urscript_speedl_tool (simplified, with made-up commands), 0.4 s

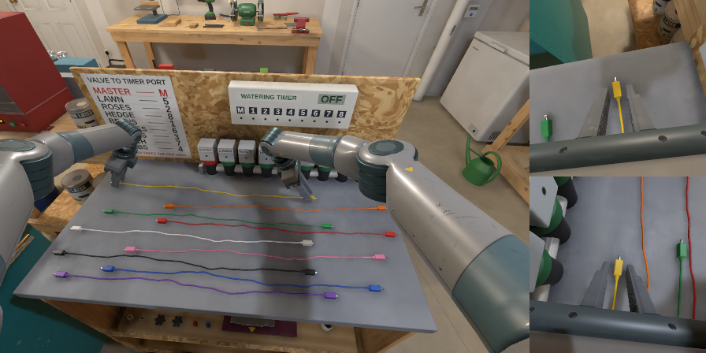R 158 651 569, 50 86 -5, -10 0 -99, 29. L -559 651 642, -49 87 5, 11 0 99, 29. Base. Head 4 44. Camera 671, 0 70 71, 100 0 0

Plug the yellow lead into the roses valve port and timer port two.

right: speedl(in_tool([0.000, -0.001, 0.001, -0.02, -0.02, 0.02]), a=5)
right: rq_move(255)
left: speedl(in_tool([-0.001, -0.001, -0.001, 0.00, 0.00, 0.00]), a=5)
left: rq_move(255)
set_base([0.000, 0.000, 0.000])
set_head([0.00, 0.00])
